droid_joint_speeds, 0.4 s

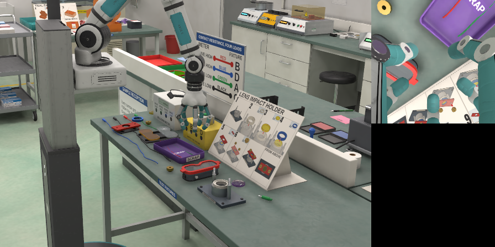R joints 32 33 126 -1 21 -32, 407 -215 164, 0 -1 -100, 100 2 0, 68, tips 0 -42 147, 40 -13 146, 24 34 147, -25 34 147, -40 -13 147. Torso joints 855. Base. Camera -374 -2093 861, 35 88 -32, 93 -36 2

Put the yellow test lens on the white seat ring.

[-0.67, -0.18, 0.35, 0.01, -0.19, 0.28, 0.57, 0.000, 0.000, 0.000, 0.000, 0.000, 0.000, 0.000, 0.000, 0.000, 0.000, 0.000, 0.000, 0.000, 0.000, 0.000, 0.000, 0.000, 0.000, 0.000]
